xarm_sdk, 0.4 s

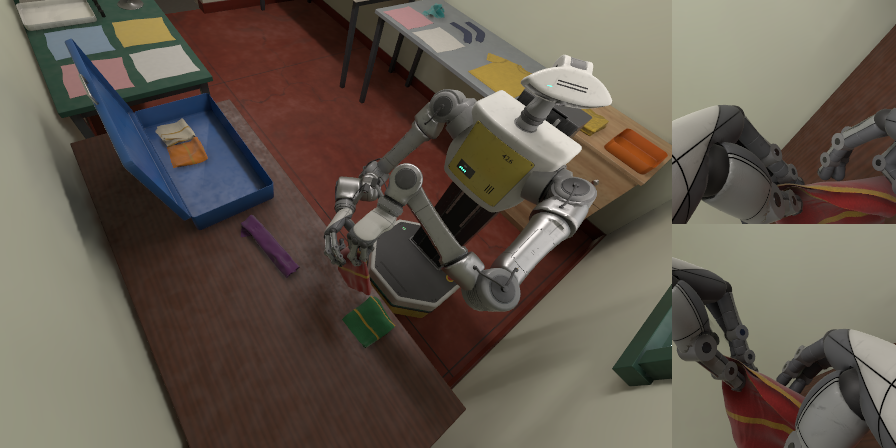R 658 -16 1017, 14 96 -23, 97 -9 21, 68, tips 12 9 134, 26 93 136, 7 93 135, -11 44 72. L 677 14 1073, 20 31 -93, -98 -1 -21, 0, tips 17 -40 135, 26 -54 136, 8 -55 136, -11 -47 60. Base. Camera 1008 195 1776, -41 -35 -84, -79 60 14
right.set_servo_cartesian([658.5, -15.7, 1016.7, 138.3, -71.7, 124.9])
right.set_gripper_position(555)
right.move_thumb(11.8, 9.0, 133.7)
right.move_index(25.9, 92.9, 135.7)
right.move_middle(6.9, 92.7, 135.1)
right.move_ring(-10.6, 43.5, 71.5)
left.set_servo_cartesian([676.8, 14.0, 1073.4, -167.2, 17.5, -85.4])
left.set_gripper_position(0)
left.move_thumb(16.6, -39.5, 135.3)
left.move_index(26.5, -54.0, 135.7)
left.move_middle(7.6, -54.7, 136.4)
left.move_ring(-10.9, -47.1, 59.9)
base.move(0.0, 0.0, 0.0)

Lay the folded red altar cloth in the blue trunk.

right.set_servo_cartesian([660.4, -5.4, 1012.0, 137.8, -71.6, 125.2])
right.set_gripper_position(521)
right.move_thumb(11.9, 10.4, 133.7)
right.move_index(24.9, 92.0, 135.6)
right.move_middle(6.9, 90.8, 135.1)
right.move_ring(-10.6, 42.6, 71.5)
left.set_servo_cartesian([676.7, 14.0, 1073.5, -167.2, 17.5, -85.4])
left.move_thumb(19.6, -61.4, 127.4)
left.move_index(23.2, -43.8, 131.9)
left.move_middle(6.1, -45.5, 131.1)
left.move_ring(-10.9, -47.2, 59.9)
base.move(0.0, 0.1, 0.0)
